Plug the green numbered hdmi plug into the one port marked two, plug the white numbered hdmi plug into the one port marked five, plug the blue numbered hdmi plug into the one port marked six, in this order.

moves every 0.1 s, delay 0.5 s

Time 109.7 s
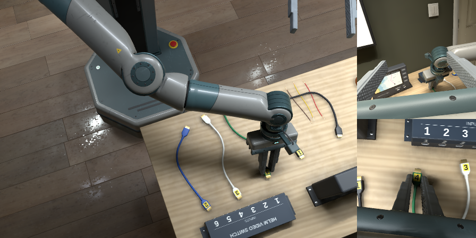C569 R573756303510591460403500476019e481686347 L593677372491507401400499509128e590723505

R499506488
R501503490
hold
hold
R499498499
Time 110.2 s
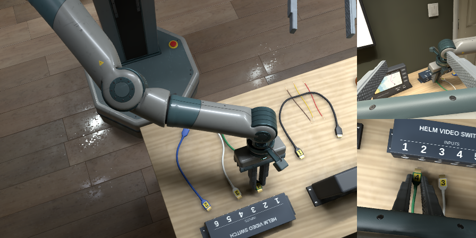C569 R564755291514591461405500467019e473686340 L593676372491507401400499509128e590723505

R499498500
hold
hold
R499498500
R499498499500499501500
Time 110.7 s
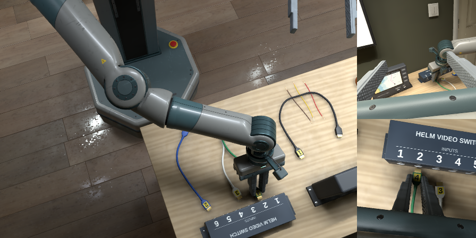C569 R564757288514591461406500467019e474686341 L593676372491507401400499509128e590723505

R500498498
R500498498
R500498498
R500498497
R500498496
R501498495
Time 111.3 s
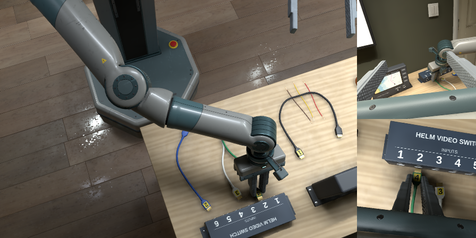C569 R565756287514591461406500467019e475685341 L593676372491507401400499509128e590723505

R501498493
R502498492
R502498491
R502498490
R502498490
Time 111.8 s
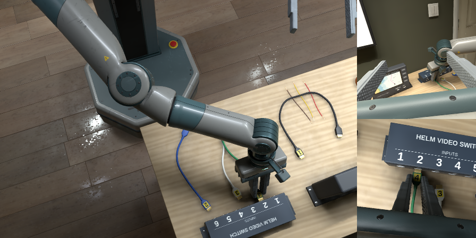C569 R565756286513591462406499466019e477684343 L593676372491507401400499509128e590723505

hold
R501499495
R500499498
R499499500
R498498502
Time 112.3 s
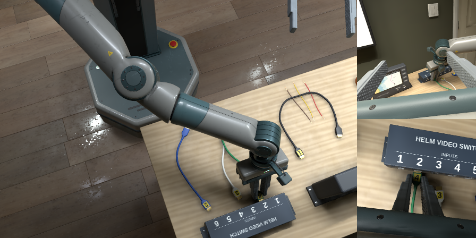C569 R565756285512592463406499467019e480683345 L593676372491507401400499509128e590723505

R498498503 L498499501
hold
hold
hold
R498498502
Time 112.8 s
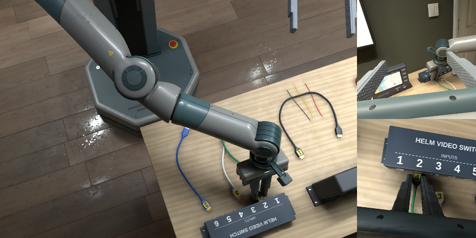C569 R566756285513592462406499467019e479683344 L593677372491507401400499509128e590723505

hold
R498498502500500500511
hold
R498498502
hold
R497494503
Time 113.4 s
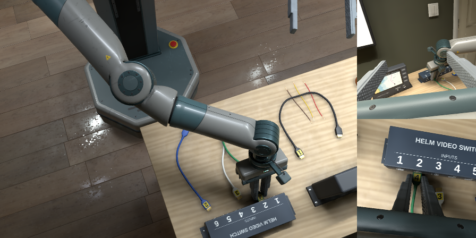C569 R566756285513591461406499467019e478684343 L593677372491507401400499509128e590723506

R496484507
R490476511500498499500
R479472514501494499500
R465478515501490500500
R451487514501486500500
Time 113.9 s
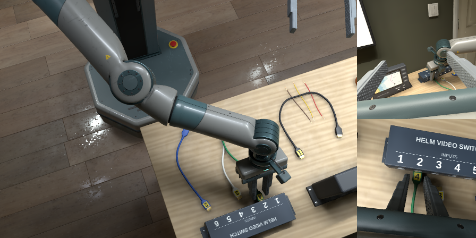C569 R565756285513591461406499467030e477684343 L593677372491507401400499509128e590724506

R452499510501486500500
R462509505501489501500
R478511502501493501500
hold
hold
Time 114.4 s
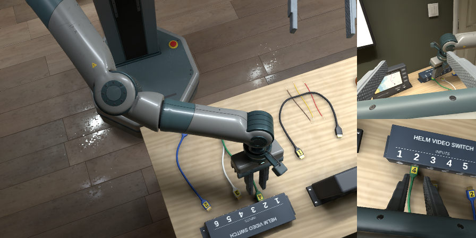C569 R559748290516591462408500460030e461685331 L593677372491507401400499509128e590723505

R498501500
hold
hold
R500506498
R501513496500501499500
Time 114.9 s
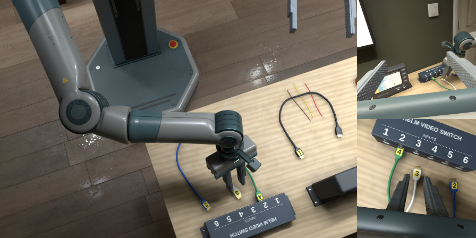C569 R548750291520591465414500449030e449688327 L593677372491507401400499509128e589723506

R502518494
R502518493
R502515494
R502512495
R501508497
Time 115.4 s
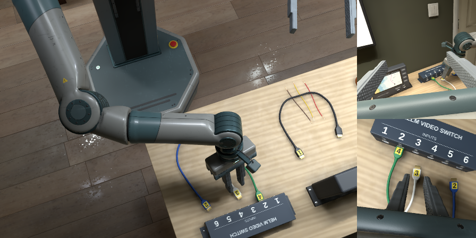C569 R547752291520591465414500449030e450689327 L593677372491507401400499509128e590723505

hold
hold
hold
hold
R499499501500500500470
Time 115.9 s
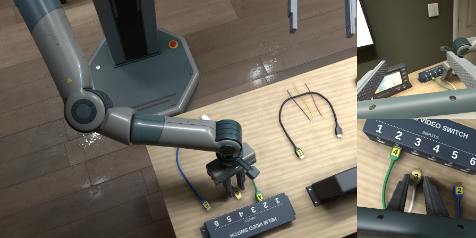C569 R549759288520591465413500450030e452691329 L593677372491507401400499509128e590723506

hold
hold
hold
R498493501500501500500
R498484500500502500500
R489478496500506500500
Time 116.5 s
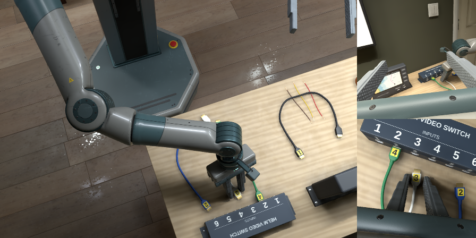C569 R549759288521591465413500450019e452692329 L593677372491507401400499509128e590723506

R475479490500511500500
R465487484500514500500
R465498482500514500500
R474506483500510501500
R486510487500506501500
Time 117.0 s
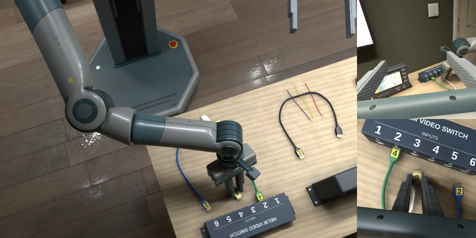C569 R548756288520591464412500452019e451690328 L593677372491507401400499509128e590723506

R495508488
R500505490
R501501492
hold
hold
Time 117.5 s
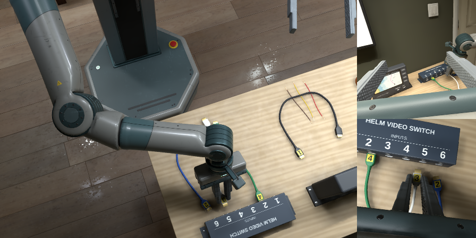C569 R537755281513592462406500466019e445690326 L593677372491507401400499509128e590724506

R500499500
hold
hold
R499499500500499499500
R500499499500498499500
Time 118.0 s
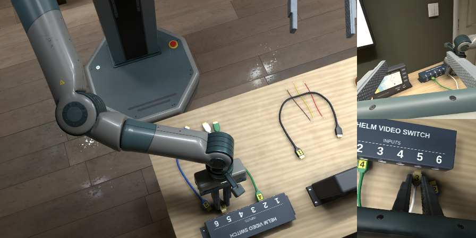C569 R538757278513592462405499467019e447690326 L593677372491507401400499509128e590723506

R500499498
R500499497
R500499497
R500499496
R501499496
R501499495
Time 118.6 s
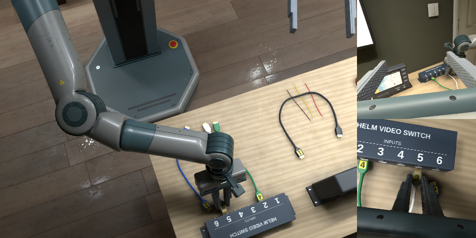C569 R538757278514591462406500466019e447690326 L593677372491507401400499509128e590724506

R502499493
R502499492
R502499491
R503499490
R503499490
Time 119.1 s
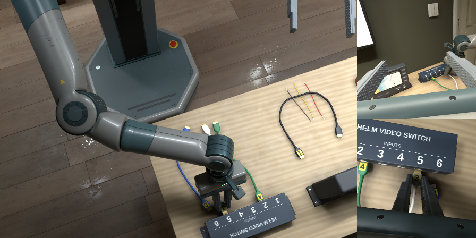C569 R538757277514592462406500466019e448690327 L593676372491507401400499509128e589724506

hold
R501499495
R500499497
R499499500
R498499502
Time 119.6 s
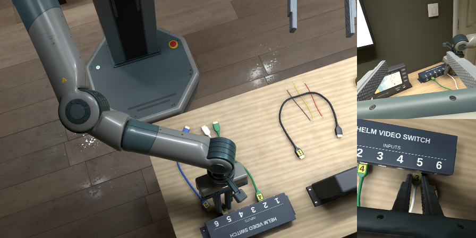C569 R539757275513592463406500466019e450689327 L593676372491507401400499509128e590723505

R498499503
hold
hold
R499499502
hold
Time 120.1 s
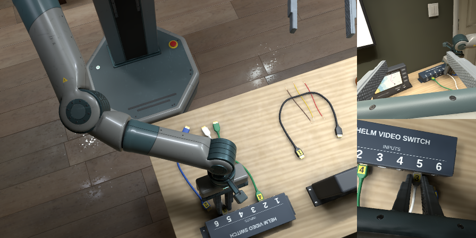C569 R539757275513592463406500466019e449689327 L593677372491507401400499509128e590723505

hold
R499499502501500500511
hold
hold
R499498501
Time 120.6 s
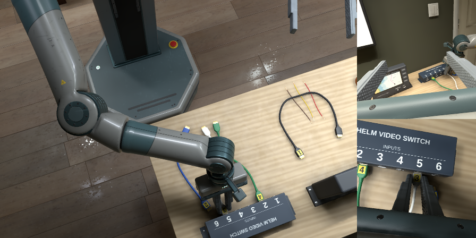C569 R539757275514591462406500466019e448689326 L593677372491507401400499509128e589724506

R498493503
R496483507
R490476512500496500500
R480472516500490500500e468497488
R469478516500483500500
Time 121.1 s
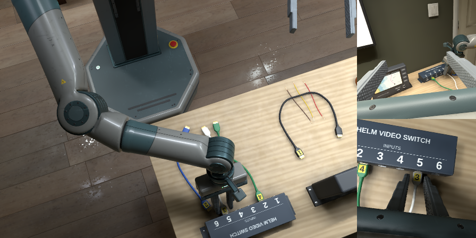C569 R539757276514592462406500466030e448689327 L593677372491507401400499509128e589724506

R460487515500479500500
R460498511501479500500
R469508506501484500500
R481510502501489500500
R491508501
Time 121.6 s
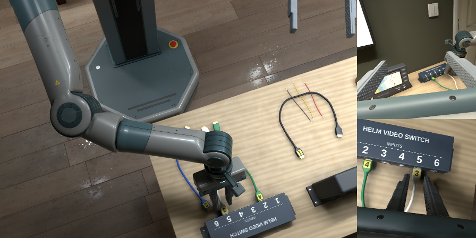C569 R535750279516591463408500460030e439688323 L593677372491507401400499509128e589723506

hold
hold
hold
hold
R500506498500500501500
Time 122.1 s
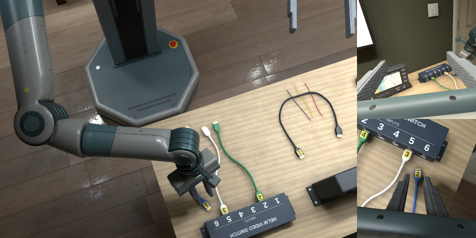C569 R523750282525591468420501440030e423690320 L593677372491507401400499509128e589723506

R502513495
R504518494
R504517494499499500500
R503515495
R502512496
R501508497500500500500
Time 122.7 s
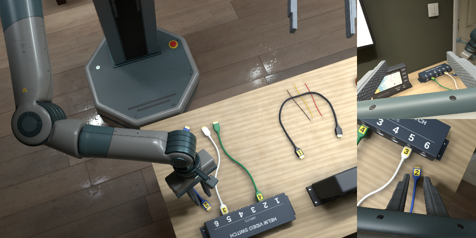C569 R523752282524592469421500439030e424691320 L593677372491507401400499509128e589723506

hold
hold
hold
hold
R499499501500500500470
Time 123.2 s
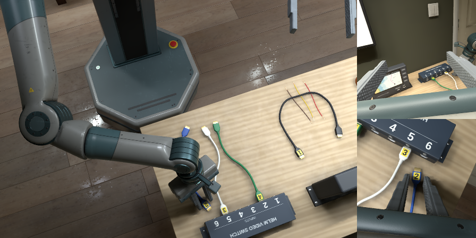C569 R525759279524592468421499439030e426693322 L593677372491507401400499509128e589723506

hold
hold
hold
R499498500500501500500
R500494500500505500500
R500490499500510499500
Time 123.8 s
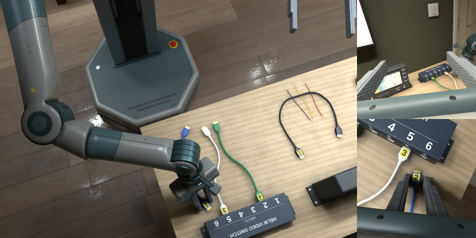C569 R525759279524592469421499439019e427693322 L593677372491507401400499509128e589723506

R503490497500515499500
R505492496500518499500
R507495494500520500500
R507497493500520500500
R506498492499515500500
R505499493
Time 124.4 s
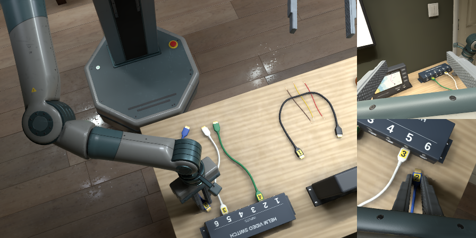C569 R525758279522592467417500444019e428693322 L593677372491507401400499509128e589723506

R502499494
hold
hold
hold
hold
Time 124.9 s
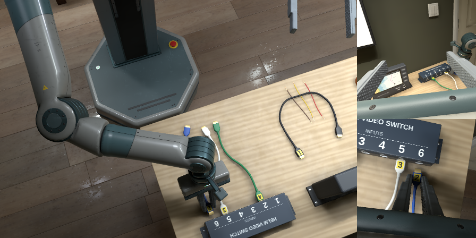C569 R528757277514592464407500464019e436692324 L593677372491507401400499509128e589723506

hold
hold
hold
hold
hold
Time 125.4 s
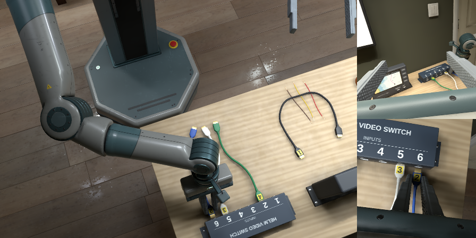C569 R529757275513592462406500467019e438692324 L593677372491507401400499509128e589723506

hold
R499499500501500501500
hold
R499498499
R499498498500499500500
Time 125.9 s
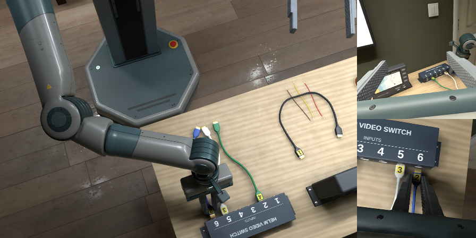C569 R529757275513592462406500467019e438692324 L593677372491507401400499509128e589723506

R500498497
R500499496
R501499496
R501499495
R501499494
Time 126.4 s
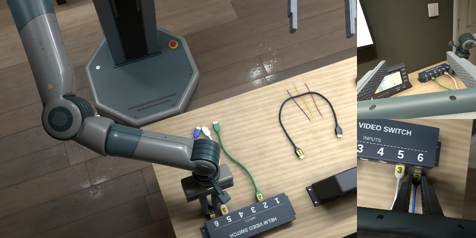C569 R529757275512592463406499467019e439691324 L593677372491507401400499509128e589723506

R502499493
R502499491
R502499491
R502499491
R502499492
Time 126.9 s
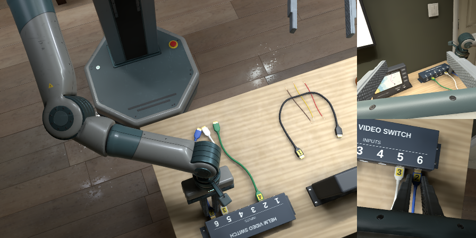C569 R529757274512592464406499466019e440691324 L593676372491507401400499509128e589723506

R501499496
R500499498
R499499501
R498499503
hold
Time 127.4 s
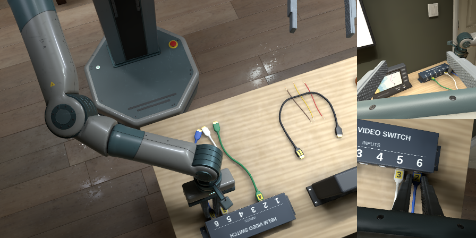C569 R530757272512593465406499466019e442690325 L593676372491507401400499509128e589723505

hold
hold
hold
R498499503500500500511
hold
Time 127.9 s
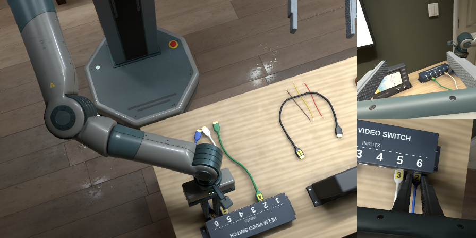C569 R530757272513592463406499466019e440691324 L593677372491507401400499509128e589723505

hold
hold
R499494502
R498486506
R496476510
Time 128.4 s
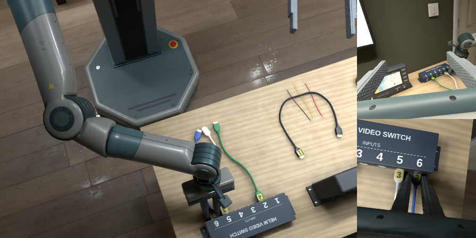C569 R530757273513592463406500466030e440691324 L593677372491507401400499509128e589723506

R494469515
R491464520
R489462528
R487462534
R486464538
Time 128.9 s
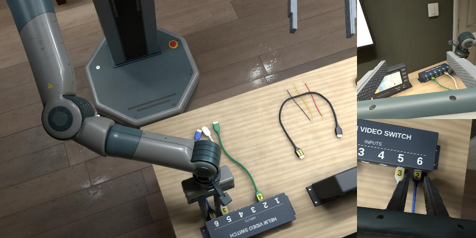C569 R529754274513592463406499466030e438690324 L593677372491507401400499509128e589723506

R487468536
R488475530
R491483521
hold
R497495505
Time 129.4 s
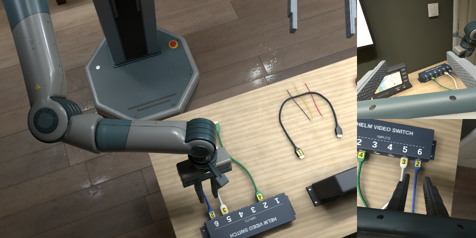C569 R525739285513592462406500466030e432686320 L593677372491507401400499509128e589723506

hold
hold
hold
hold
hold
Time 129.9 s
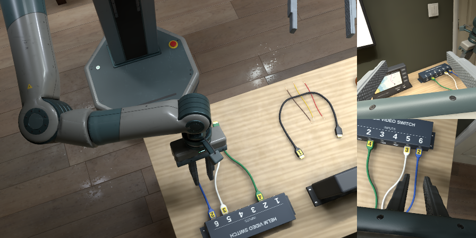C569 R522733293513592463406500466030e430684319 L593677372491507401400499509128e589723506

hold
hold
hold
hold
hold
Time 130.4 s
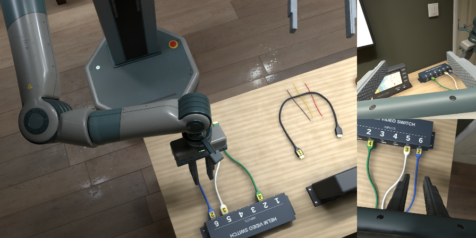C569 R522732293513592463406500466030e430684319 L593677372491507401400499509128e589723506

hold
hold
hold
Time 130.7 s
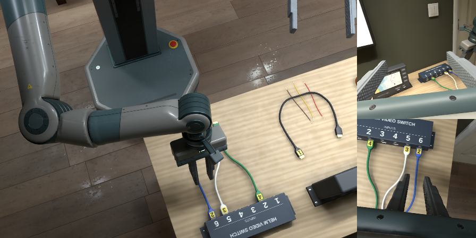C569 R522732293513592463406500466030e430684319 L593677372491507401400499509128e589723506

hold
hold
hold
hold
hold
R499499501
done
